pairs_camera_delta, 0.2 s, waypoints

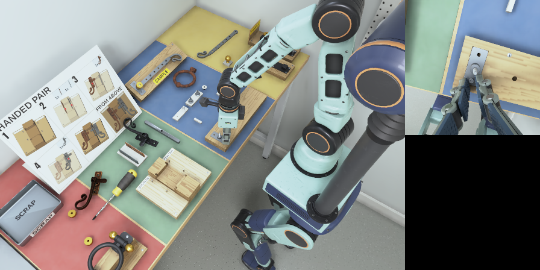R 84 8 1196, 1 56 83, 7 -83 55, 13. Base. Camera 1045, -1 -55 -83

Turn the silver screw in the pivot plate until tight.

position x=+0 y=-1 z=+2 rotation rx=-0.1 ry=-9.7 rz=-14.6 grip=-13 | base forward=+0 left=+0 turn_left=+0.0
